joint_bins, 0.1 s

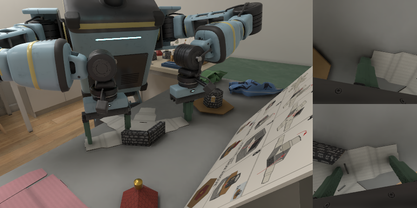R joints 120 32 -94 115 -96 87 -98, 442 -110 16, 0 -3 -100, 2 -100 3, 99. L joints 134 37 -112 119 89 -75 81, 438 159 13, 1 5 -100, 1 -100 -5, 0. Torso joints 316. Base. Camera 919 -150 337, -84 33 -44, 38 93 -1

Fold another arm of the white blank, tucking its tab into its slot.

128 128 128 128 128 128 128 232 129 129 129 129 129 128 128 1 128 128 128 128
